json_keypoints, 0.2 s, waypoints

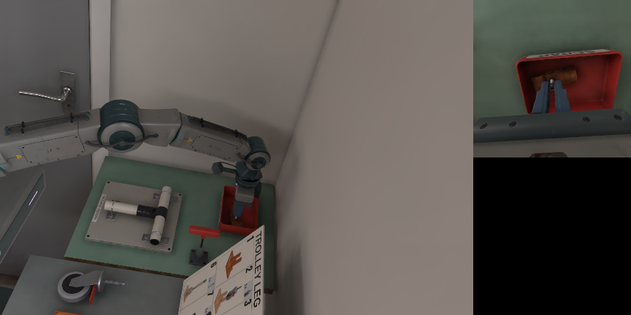R 725 233 47, -1 0 -100, -4 100 0, 8. Base. Camera 622 -705 1041, 5 76 -65, 98 10 19
{"arm": {"points": [725.3, 232.9, 167.1, 725.2, 218.9, 47.0, 724.1, 247.3, 47.1]}, "base": [0.0, 0.0, 0.000]}

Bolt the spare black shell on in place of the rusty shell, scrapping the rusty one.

{"arm": {"points": [723.7, 232.5, 193.0, 723.5, 222.8, 73.0, 722.7, 242.8, 73.1]}}
